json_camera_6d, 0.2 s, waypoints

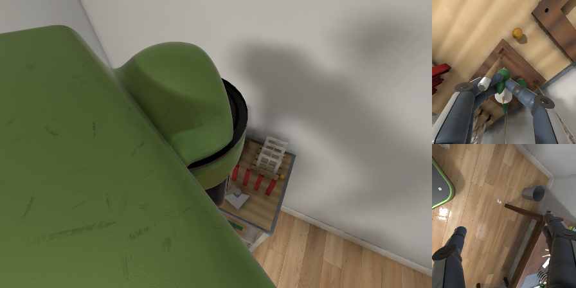R 406 717 579, 43 51 75, 90 -28 -33, 126, tips 0 -75 146, 12 74 147, -12 74 147. L 33 -35 1087, 1 63 77, -18 -76 62, 5, tips 0 10 145, 12 -11 146, -12 -14 146. Base. Head 68 55. Camera 998, 0 -58 -82
{"right": {"position": [0.406, 0.717, 0.579], "rotation": [-0.038, -0.815, 0.578, 0.904, -0.275, -0.328], "gripper": 0.126, "thumb": [0.000, -0.075, 0.146], "index": [0.012, 0.074, 0.147], "middle": [-0.012, 0.074, 0.147]}, "left": {"position": [0.033, -0.035, 1.087], "rotation": [-0.983, 0.150, -0.108, -0.184, -0.760, 0.623], "gripper": 0.005, "thumb": [0.000, 0.010, 0.145], "index": [0.012, -0.011, 0.146], "middle": [-0.012, -0.014, 0.146]}, "base": [0.000, 0.000, 0.000], "head": [1.181, 0.952]}

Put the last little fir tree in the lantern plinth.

{"right": {"position": [0.406, 0.717, 0.579], "rotation": [-0.038, -0.816, 0.577, 0.904, -0.275, -0.328], "gripper": 0.126, "thumb": [0.000, -0.075, 0.146], "index": [0.012, 0.074, 0.147], "middle": [-0.012, 0.074, 0.147]}, "left": {"position": [0.034, -0.023, 1.102], "rotation": [-0.984, 0.147, -0.098, -0.176, -0.754, 0.632], "gripper": 0.000, "thumb": [0.000, 0.002, 0.141], "index": [0.012, -0.005, 0.144], "middle": [-0.012, -0.005, 0.143]}, "base": [0.000, 0.000, 0.000], "head": [1.181, 0.952]}
